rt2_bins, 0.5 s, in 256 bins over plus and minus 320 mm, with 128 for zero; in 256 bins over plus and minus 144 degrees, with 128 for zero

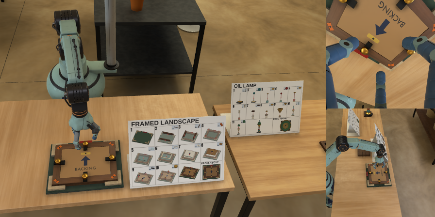R 548 61 171, 0 0 -100, 15 -99 0, 74, tips 0 -45 147, 39 23 146, -39 23 147. Base. Camera 1521 153 1221, -72 18 -67, 16 98 8

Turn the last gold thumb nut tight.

1 128 128 128 128 128 128 122 128 128 128 128 128 128 128 128 128 128 128 128
